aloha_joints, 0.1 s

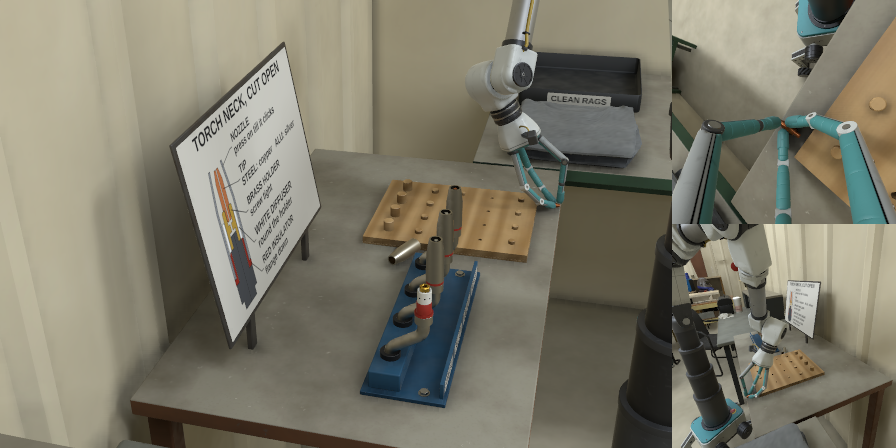R joints 39 97 -107 125 82 -49 51, 24 -441 15, -44 25 -86, 75 -42 -50, 7, tips 0 -11 198, 9 4 199, -9 4 198. Torso joints 501. Base. Camera 831 1052 869, -20 -86 -48, -97 24 -2
[0.677, 1.689, -1.860, 2.174, 1.427, -0.848, 0.895, 0.04, 0.000, -0.011, 0.198, 0.009, 0.004, 0.199, -0.009, 0.004, 0.198, 0.501, 0.000, 0.000, 0.000]

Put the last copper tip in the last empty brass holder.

[0.671, 1.702, -1.862, 2.155, 1.448, -0.840, 0.853, 0.02, 0.000, -0.011, 0.198, 0.006, 0.004, 0.198, -0.007, 0.004, 0.198, 0.501, 0.000, 0.000, 0.000]
